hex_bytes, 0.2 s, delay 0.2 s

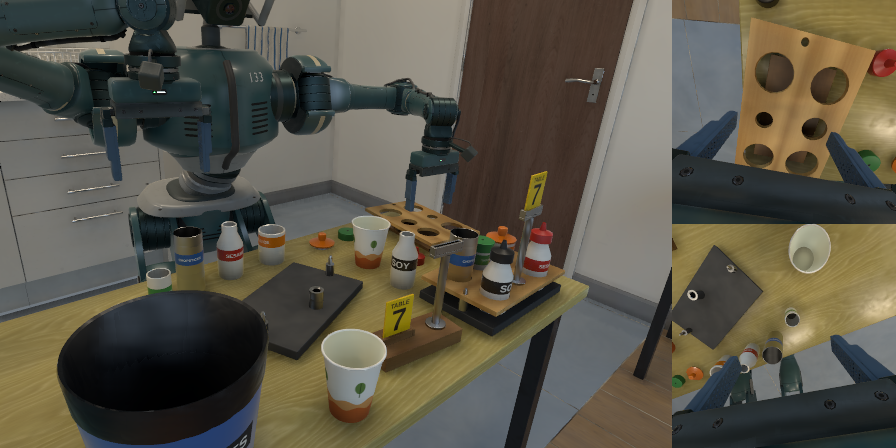R -239 187 650, 0 100 0, -86 0 -52, 110. L 238 351 1038, 1 100 0, -84 1 -54, 110. Base. Camera 1155, 2 37 93, 100 -5 0

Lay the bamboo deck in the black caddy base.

8008008008008008000007FC7ED814800800800000800800800
